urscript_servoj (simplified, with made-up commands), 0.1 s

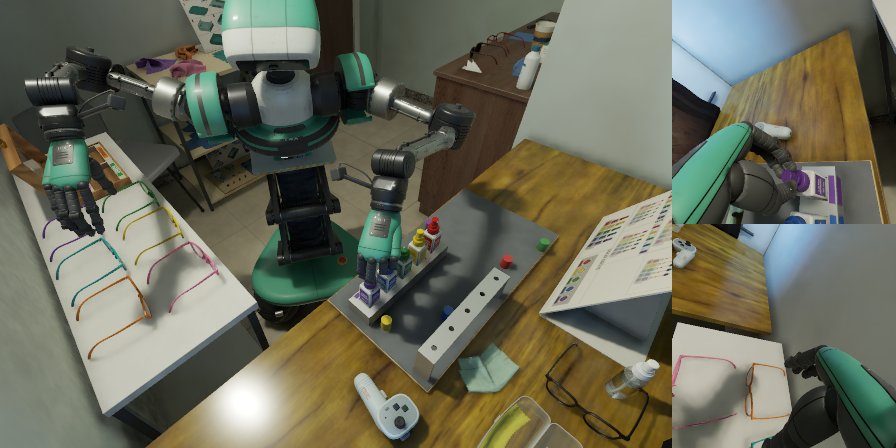R joints 56 119 -20 119 110 -63 18, 443 -398 277, 0 0 -100, 100 0 0, 96, tips 15 -12 123, 21 106 124, 4 106 125, -13 107 122, -28 104 102. L joints 98 42 -71 95 71 -70 23, 629 99 147, 0 0 -100, -87 49 0, 7, tips 15 -36 124, 24 -57 125, 6 -58 125, -10 -41 58, -22 -40 53. Torso joints 133. Base. Camera 1035 -27 706, -70 11 -70, 21 98 -5
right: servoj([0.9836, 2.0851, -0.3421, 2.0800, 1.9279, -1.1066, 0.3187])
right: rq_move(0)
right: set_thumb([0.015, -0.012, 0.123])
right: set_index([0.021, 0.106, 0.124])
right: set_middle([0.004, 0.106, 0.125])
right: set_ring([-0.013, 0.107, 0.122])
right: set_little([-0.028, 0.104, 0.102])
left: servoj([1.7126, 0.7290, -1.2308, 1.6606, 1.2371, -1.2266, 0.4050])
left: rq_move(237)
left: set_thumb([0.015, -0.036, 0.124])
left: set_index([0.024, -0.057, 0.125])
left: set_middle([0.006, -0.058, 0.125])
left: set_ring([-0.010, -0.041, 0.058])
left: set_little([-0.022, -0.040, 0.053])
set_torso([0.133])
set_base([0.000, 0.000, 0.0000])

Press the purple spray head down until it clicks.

right: servoj([0.9799, 2.0836, -0.3391, 2.0788, 1.9268, -1.1069, 0.3196])
left: servoj([1.7016, 0.7303, -1.2350, 1.6637, 1.2289, -1.2174, 0.4079])
left: rq_move(255)
left: set_thumb([0.016, -0.051, 0.118])
left: set_index([0.022, -0.050, 0.123])
left: set_middle([0.006, -0.050, 0.121])
left: set_ring([-0.010, -0.041, 0.057])
left: set_little([-0.021, -0.041, 0.052])
